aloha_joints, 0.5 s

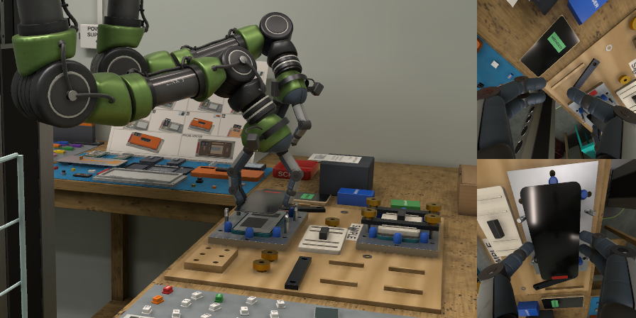R joints -55 1 98 -33 -77 -124, 373 98 71, -1 0 -100, -100 0 1, 70, tips 0 -44 145, 12 43 146, -12 43 147. L joints 36 -12 121 41 -100 108, 366 341 129, 0 0 -100, 68 -73 0, 28, tips 0 23 129, 12 -22 130, -12 -22 130. Torso joints 731. Base. Camera 669 -1224 411, -25 95 -20, 97 26 3
[0.628, -0.217, 2.120, 0.708, -1.748, 1.878, 0.22, 0.000, 0.023, 0.129, 0.012, -0.022, 0.130, -0.012, -0.022, 0.130, -0.960, 0.019, 1.715, -0.569, -1.336, -2.157, 0.55, 0.000, -0.044, 0.145, 0.012, 0.043, 0.146, -0.012, 0.043, 0.147, 0.731, 0.000, 0.000, 0.000]

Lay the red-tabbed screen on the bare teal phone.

[0.628, -0.217, 2.120, 0.708, -1.748, 1.878, 0.23, 0.000, 0.023, 0.129, 0.012, -0.023, 0.131, -0.012, -0.023, 0.131, -0.968, 0.018, 1.668, -0.573, -1.300, -2.123, 0.44, 0.000, -0.041, 0.145, 0.012, 0.040, 0.146, -0.012, 0.040, 0.146, 0.731, 0.000, 0.000, 0.000]
